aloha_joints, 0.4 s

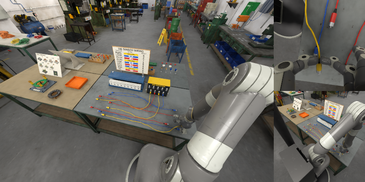R joints 19 34 3 134 -4 11 -34, 431 -106 57, 5 1 -100, 97 25 5, 1, tips 0 -14 158, 30 99 174, 0 11 160, -30 101 174. Torso joints 842. Base. Camera 15 179 889, 64 19 -74, 29 -96 0
[0.339, 0.586, 0.046, 2.333, -0.062, 0.200, -0.589, 0.01, 0.000, -0.014, 0.158, 0.030, 0.099, 0.174, 0.000, 0.011, 0.160, -0.030, 0.101, 0.174, 0.842, 0.000, 0.000, 0.000]

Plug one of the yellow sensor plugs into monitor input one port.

[0.271, 0.575, 0.170, 2.267, -0.126, 0.227, -0.669, 0.00, 0.000, -0.008, 0.155, 0.030, 0.095, 0.175, 0.000, 0.001, 0.155, -0.030, 0.097, 0.175, 0.842, 0.000, 0.000, 0.000]
